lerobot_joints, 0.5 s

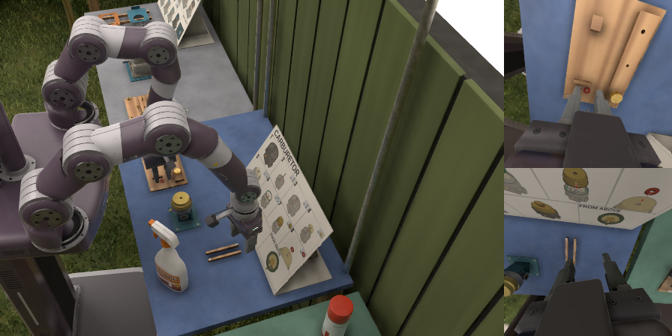R joints -5 43 21 86 0 31 -23, 491 -149 126, -1 0 -100, 48 -88 0, 54. L joints -2 34 49 112 -1 -17 107, 274 181 32, 1 0 -100, 97 25 1, 28. Torso joints 744. Base. Camera 376 -925 1292, 11 66 -75, 99 -13 3
{"right_j1.pos": -5.4, "right_j2.pos": 42.6, "right_j3.pos": 21.3, "right_j4.pos": 85.6, "right_j5.pos": -0.2, "right_j6.pos": 30.9, "right_j7.pos": -22.8, "right_grip.pos": 57, "left_j1.pos": -1.9, "left_j2.pos": 34.1, "left_j3.pos": 49.4, "left_j4.pos": 112.3, "left_j5.pos": -0.7, "left_j6.pos": -16.5, "left_j7.pos": 106.7, "left_grip.pos": 30, "t1.pos": 744.4, "forward.pos": 0.0, "left.pos": 0.0, "turn_left.pos": 0.0}

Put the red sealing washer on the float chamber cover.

{"right_j1.pos": -5.4, "right_j2.pos": 42.6, "right_j3.pos": 21.3, "right_j4.pos": 85.7, "right_j5.pos": -0.2, "right_j6.pos": 30.9, "right_j7.pos": -22.8, "right_grip.pos": 57, "left_j1.pos": -3.4, "left_j2.pos": 36.8, "left_j3.pos": 50.2, "left_j4.pos": 110.1, "left_j5.pos": -0.6, "left_j6.pos": -17.8, "left_j7.pos": 108.2, "left_grip.pos": 30, "t1.pos": 744.4, "forward.pos": 0.0, "left.pos": 0.0, "turn_left.pos": 0.0}
